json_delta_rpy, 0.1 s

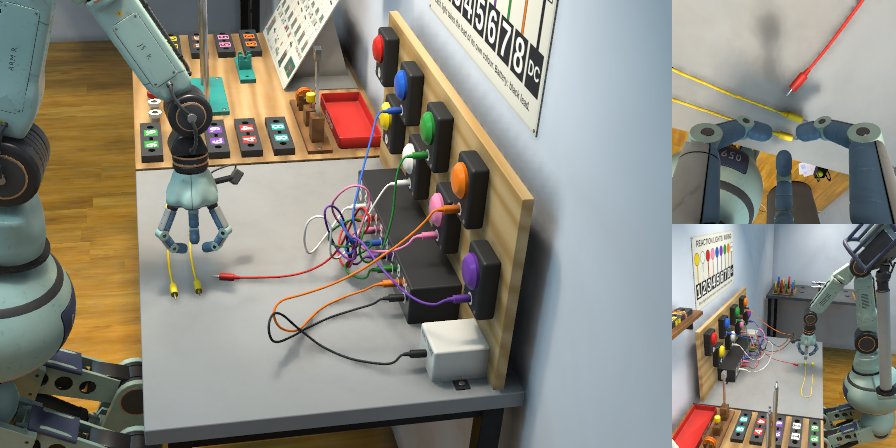R 261 -57 68, 0 -13 -99, -5 -99 13, 30, tips 0 -23 133, 20 11 132, -20 11 132. Base. Camera 202 -1495 988, 18 84 -52, 98 -19 4

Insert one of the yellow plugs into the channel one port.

{"arm": {"position": {"x": 0.7, "y": -1.3, "z": -13.4}, "rotation": {"roll": 0.0, "pitch": 0.0, "yaw": 1.8}}}
